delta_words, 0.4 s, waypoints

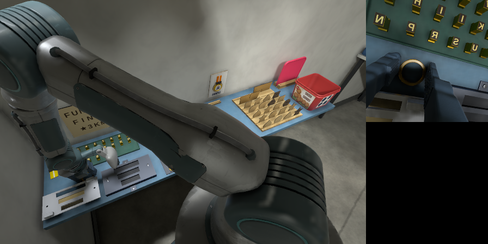R -366 717 394, -2 96 29, 91 -10 40, 45. Base. Camera 733, 0 73 68, 100 0 0

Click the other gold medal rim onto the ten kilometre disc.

R left 1 up 7 tipaway 0 close 7 B500500500
